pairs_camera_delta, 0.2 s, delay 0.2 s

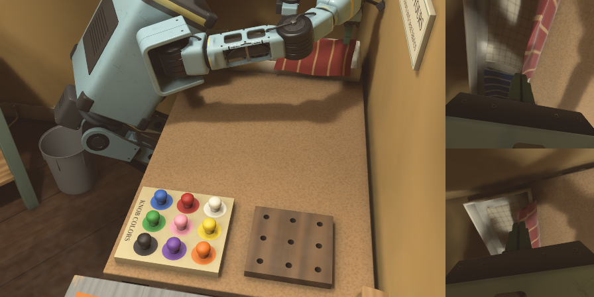R 405 -356 1565, 1 73 68, -16 67 -73, 2. L 216 -379 1593, 1 75 67, -17 66 -73, 2. Base. Camera 1730, -1 -74 -67

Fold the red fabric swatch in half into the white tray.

R: position x=+0 y=+1 z=+0 rotation rx=+0.1 ry=+0.0 rz=+0.0 grip=+3 | L: position x=+0 y=+0 z=+0 rotation rx=+0.1 ry=+0.0 rz=+0.0 grip=+3 | base forward=+1 left=+2 turn_left=+0.0
